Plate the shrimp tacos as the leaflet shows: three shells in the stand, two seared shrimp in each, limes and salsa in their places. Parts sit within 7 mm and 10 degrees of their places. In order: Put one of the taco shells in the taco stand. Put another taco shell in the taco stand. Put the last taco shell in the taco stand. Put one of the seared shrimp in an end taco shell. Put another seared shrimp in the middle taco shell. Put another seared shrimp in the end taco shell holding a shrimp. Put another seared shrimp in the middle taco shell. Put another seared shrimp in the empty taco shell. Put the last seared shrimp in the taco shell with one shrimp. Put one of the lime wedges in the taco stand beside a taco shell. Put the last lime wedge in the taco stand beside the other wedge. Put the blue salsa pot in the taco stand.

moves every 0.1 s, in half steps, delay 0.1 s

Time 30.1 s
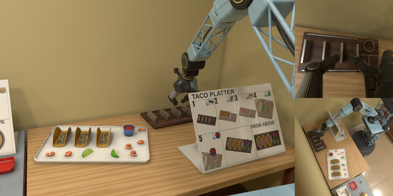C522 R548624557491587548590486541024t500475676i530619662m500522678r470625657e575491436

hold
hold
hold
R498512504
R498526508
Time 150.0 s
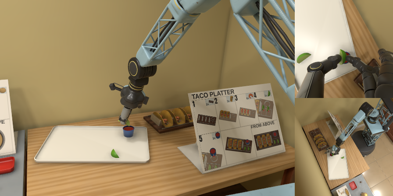C522 R484624506475591534534475591011t500481676i530607670m500515678r470607670e551482414

R590500570490568524500
R587500566488568523500
R590500565489566521500
R598500567492556516500
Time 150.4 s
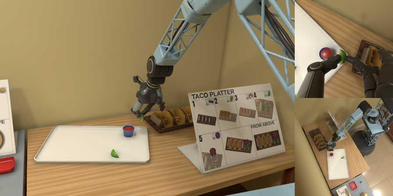C522 R502624520477589539576491565011t500481676i530607670m500515678r470607670e556482417

R603500570495542509500
R608498570494522499500
R612498570489508490500e540518544
R613498568482502486500t500504499i500498501r500499501e537528551
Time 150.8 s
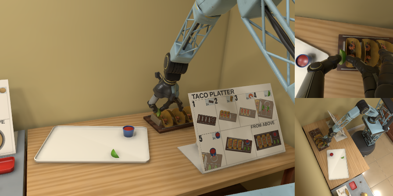C522 R526624535484591538590497544011t500481676i530607670m500515678r470607670e563485425

R617500566474502484500i500499501m500495498
R616498563470500484500
R619498562469500486500m500494498
R621500558468500488500m500495498
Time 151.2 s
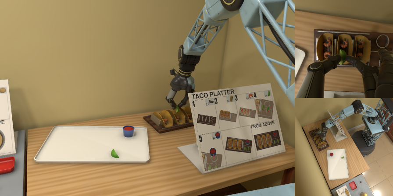C522 R550624548494598520590496544011t500481676i530606670m500515678r470606671e569494437

R621502554470500489500i500499500m500493498
R617506548475500492500t500505498i500497501r500498501
R608510539482500495500
R579514526i500499501m500492497
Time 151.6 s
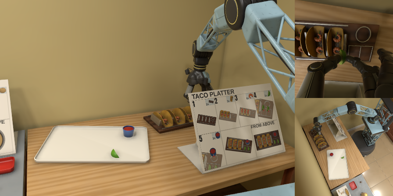C522 R574625557500600503590499544011t500481676i530604671m500515678r470605671e579508450

R547514513496500500500m500493497
R520510506i500501500m500494498
R510506503t500504499i500501499r500501499
R504502500i500502499r500502499
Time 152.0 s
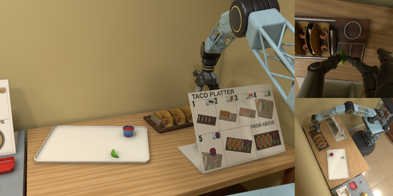C522 R580628559500600500590500544011t500481676i530604671m500515678r470604672e583511453

hold
R500500500
hold
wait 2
R502510501500498500500
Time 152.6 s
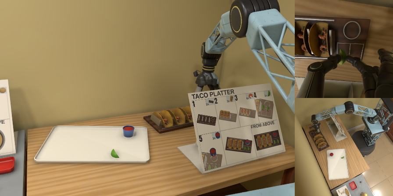C522 R581628559500600501590500544011t500481676i530606670m500515678r470606670e583511453

R502524501i500501499r500501499
R502540501498496499500
R501546503
R501542503
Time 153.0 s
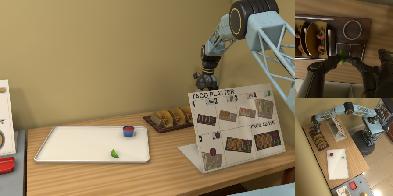C522 R581633559500600500589500546011t500481676i530607670m500515678r470607670e583515455

R502530501
R501518498
R501514498t500503499m500496499
R500508500t500501500m500499500
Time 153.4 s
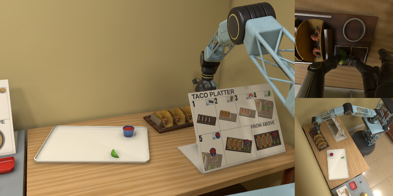C522 R581639559500600500589500546011t500481676i530607670m500515678r470607670e583517456

R500504500t500499500m500501500
hold
Rt500499500
Rt500498500m500501500
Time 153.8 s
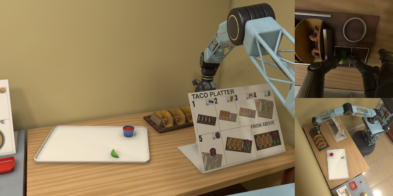C522 R581640559500600500589500546013t500480676i530607670m500516678r470607670e583518457

Rt500497500m500502500
Rt500498500i500503498m500503500r500503498
Ri500510493r500510493
hold
hold
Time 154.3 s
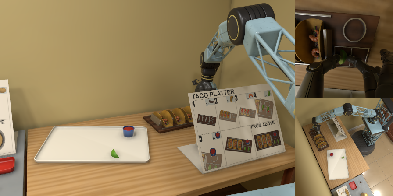C522 R581640559500600500589500546017t500478676i530613666m500519678r470613666e583518457

hold
R500482500
R498462499t500499500m500502500
R487438495502500501500t500496500i500503498m500505500r500503498
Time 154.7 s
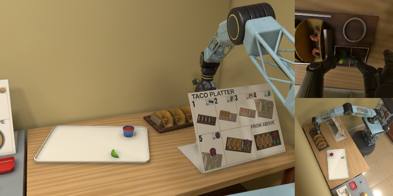C522 R581638560500600500589500546018t500478676i530617663m500519678r470617663e583517456

R468432488504500502500i500505496r500505496
R433440476512500502500t500497499i500506496r500506496
R405456466521500504500i500505496r500505496
R384474459528500508500
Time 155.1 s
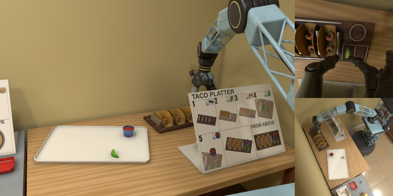C522 R572626557499600506589498546026t500475676i530623659m500524678r470623659e580508451

R380486458533500510500
R380496453535500511500i500501499
R377498450534500513500
R377500445530498516500
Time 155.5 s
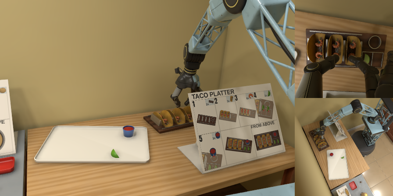C522 R548623548492596527589494545026t500474676i530624657m500524678r470624657e571493437

R381502442524496515500
R387500441516486508500
R389500440510472498500
R405500444510452485500
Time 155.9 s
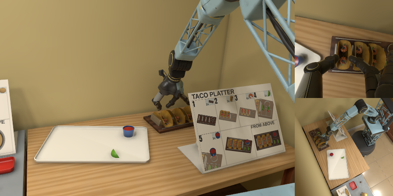C522 R524623537483590540586494550027t500474676i530625657m500524678r470624657e564486426

R423500449512434477500
R433500451515424472500
R441500453515422472500
R438500450513422471500
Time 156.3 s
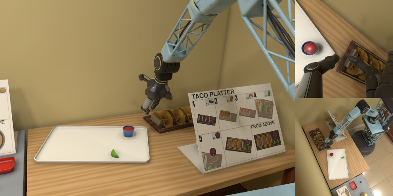C522 R506623525479589540546473584027t500474676i530625657m500524678r470624657e560483422

R441498449513422471500
R445498446511422470500
R447500445508422468500
R448500444503422468500
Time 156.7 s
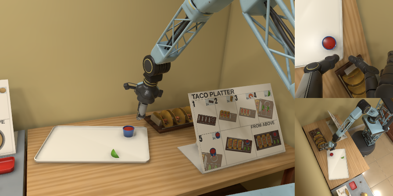C522 R496623516478590536497462592027t500474676i530625657m500524678r470624657e560482420

R451500443499422468500
R454498442496422469500e516510522
R455500438494420468500
R457500439492420471500
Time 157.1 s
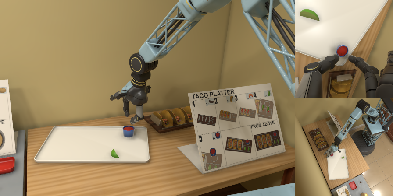C522 R486623504482595525441469574027t500474676i530625657m500524678r470624657e561483422

R459502436492420473500
R464502436491420475500
R467504433490418477500
R470506432488418480500
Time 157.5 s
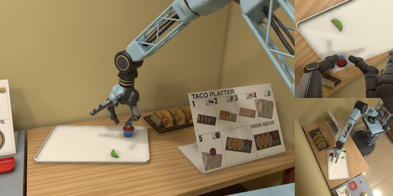C522 R478623491490599513406486530027t500474676i530625657m500524678r470624657e562487426

R473510430487420482500
R475514424490426486500
R478520421492436489500
R488524437494458495500
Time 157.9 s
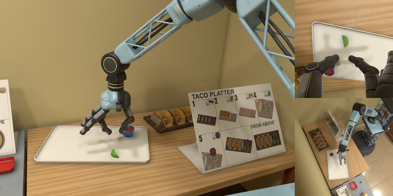C522 R473626476498600503403498476027t500474676i530625657m500524678r470624657e561491430

R495524461495482497500
R500518482498494499500
R500510491
R500502496500500500500
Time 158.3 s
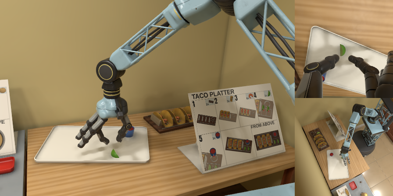C522 R472630468500600501407500462027t500474676i530625657m500524678r470624657e559493430

hold
hold
R500500500
hold
hold
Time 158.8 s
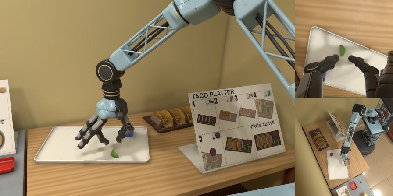C522 R472630468500600500407500463027t500474676i530625657m500524678r470624657e558493430

R502510501500498500500
R502524501500496500500
R501544503498494499500
R501554503498494499500
R502550501500494500500
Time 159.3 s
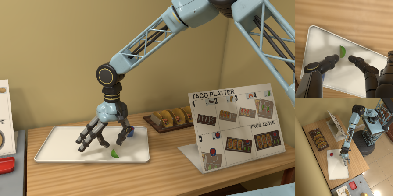C522 R472636468500600500408500460027t500474676i530625657m500524678r470624657e556497433

R502538501
R500524500
R502520501
hold
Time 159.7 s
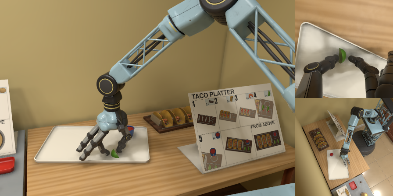C522 R472643468500600500409500458027t500474676i530625657m500524678r470624657e555500435

Rt500501500m500499500
Rt500504500m500496500
hold
hold
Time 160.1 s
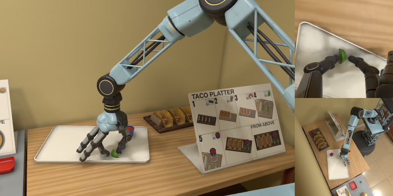C522 R472643468500600500409500458025t500475675i530625657m500523678r470624657e555500435

Rt500504501m500496501
hold
Rt500504500m500496500
Rt500506500m500495500
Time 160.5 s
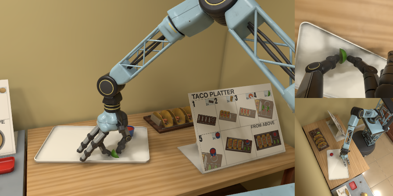C522 R473643469500600500409500458018t500478676i530625657m500519678r470624657e555500435

Rm500495500
Rm500495500
Rt500503498i500499501m500496498
Rt500505497i500494505m500492496r500495504
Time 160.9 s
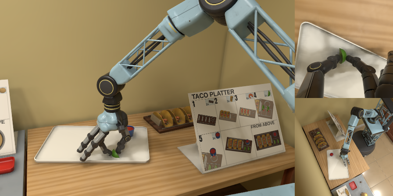C522 R473643469500600500409501458013t500479677i530625657m500516678r470624657e555500435

Rt500508497i500493506m500489495r500493506
Ri500492506r500492506
Ri500492506r500492506
Ri500492506r500492506
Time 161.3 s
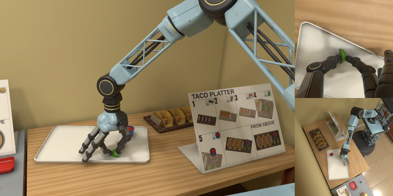C522 R473643469501600500409501458011t500480676i530617663m500514677r470617663e554500435

Ri500492505r500492505
Ri500492505r500492505
Ri500492505r500492505
Ri500492505r500492505
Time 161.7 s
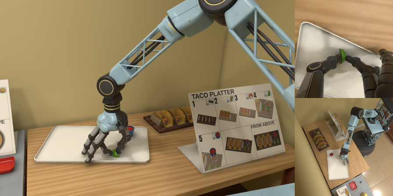C522 R473643469501600501409501458011t500480676i530607669m500514677r470607669e554500435

R496502498i500492505r500492505
R496500498i500492504r500492504
R498488499
R500472500499502502500
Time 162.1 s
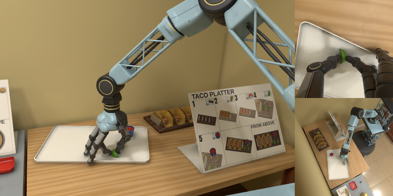C522 R472643469500600500409501458011t500480676i530598675m500514677r470598675e554500435

R500452513501510503500t500508497i500498501r500497501e521480495
R503438533503526504500
R508438554503546506500
R513448561506566510500
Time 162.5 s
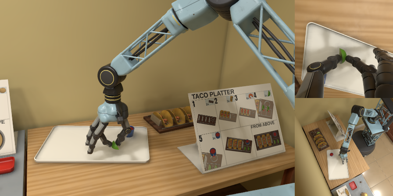C522 R473633473498600502405499469011t500480676i530595676m500514677r470594676e558496433

R520466565509576514500
R526474568510580516500
R532482569509580518500
R535488568509580521500
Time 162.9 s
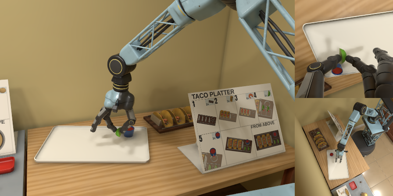C522 R477626486491599509403490521011t500480676i530595676m500514677r470594676e560490429

R538496565509580523500
R540498562507578526500
R545500562506578528500
R547500561506578528500
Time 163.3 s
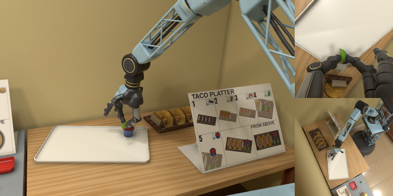C522 R485625501483596522437472573011t500480676i530595676m500514677r470594676e561485424

R548500559503578529500
R549502557502576530500
R554502557499576531500
R555500554496576529500
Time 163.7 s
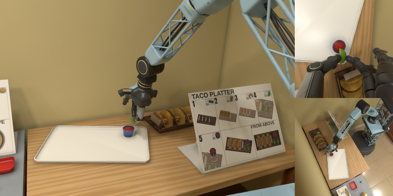C522 R495626513478592533490464593011t500480676i530595676m500514677r470594676e561484422

R558500553491576529500
R559500551490576528500
R562500550488576528500
R561500548488576528500
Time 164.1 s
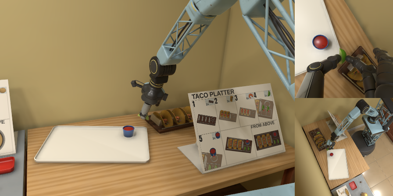C522 R505626523478590538540473588011t500480676i530595676m500514677r470594676e561484423

R564502547485576528500
R568502547487574529500
R578500550490566524500
R592500553492554516500
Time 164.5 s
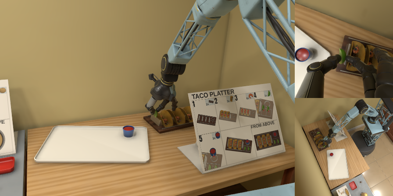C522 R519626533480590539582493556011t500480676i530595676m500514677r470594676e562485425

R602500555493536505500
R610500557491518495500
R615498556486504488500
R618498555478500486500e538536552
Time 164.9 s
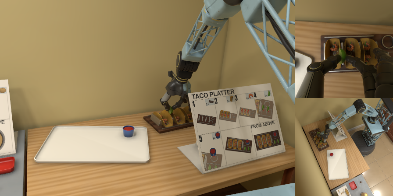C522 R542626545488593536593498537011t500480676i530595676m500514677r470594676e568489432

R619498553471500487500
R620500551468500488500
R617500548468500488500
R620502547469500491500
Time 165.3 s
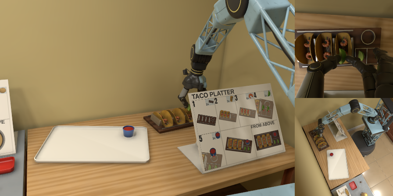C522 R563626554495598518593498538011t500480676i530595676m500514677r470594676e574496441

R617506543472500492500
R611510542479500496500
R589514533488500498500
R560514524494500499500
